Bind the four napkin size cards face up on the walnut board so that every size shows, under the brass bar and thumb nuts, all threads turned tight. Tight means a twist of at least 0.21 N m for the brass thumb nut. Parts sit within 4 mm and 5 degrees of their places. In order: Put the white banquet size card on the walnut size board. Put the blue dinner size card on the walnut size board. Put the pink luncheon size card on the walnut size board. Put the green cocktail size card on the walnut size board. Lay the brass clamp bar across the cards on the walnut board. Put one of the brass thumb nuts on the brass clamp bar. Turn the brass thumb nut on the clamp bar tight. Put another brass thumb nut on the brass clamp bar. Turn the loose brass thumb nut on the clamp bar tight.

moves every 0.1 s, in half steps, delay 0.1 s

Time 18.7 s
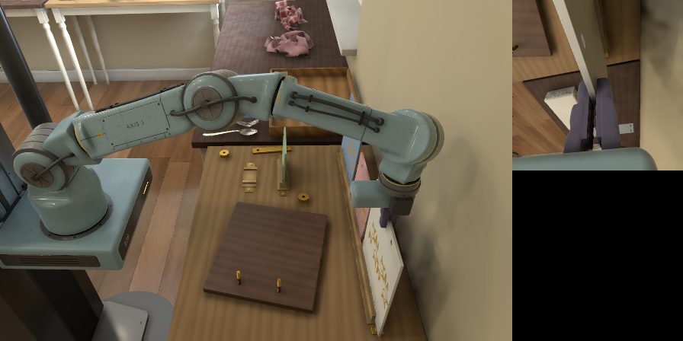C540 R557645379500600501600500495004e480590405

R500474500
R499458499
R493452499503504503500
R469462492513518515500
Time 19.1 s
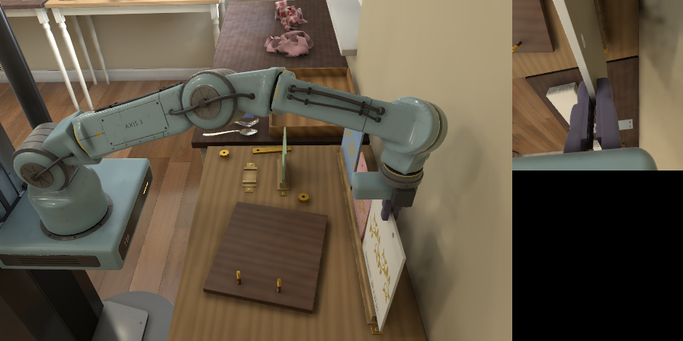C540 R557639379500600501600500494004e480589404

R444480489523530525500
R438492493531536526500
R439496503535540524500
R445504512538540524500
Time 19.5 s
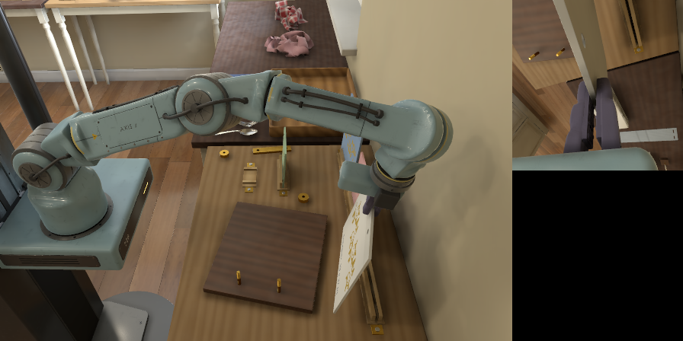C540 R546634377486597521595519474004e478588399

R450510516539538523500
R452520518537538521500
R451528517536540523500
R448538514538538524500
